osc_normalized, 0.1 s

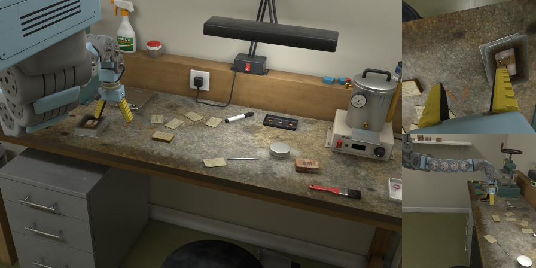R 719 215 53, 1 0 -100, -10 99 0, 92. Base. Camera -513 -494 824, 82 25 -51, 31 -95 4

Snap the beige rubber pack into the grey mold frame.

[0.010, -0.139, -0.002, -0.001, -0.001, -0.020, -1.00, 0.000, 0.000, 0.000]
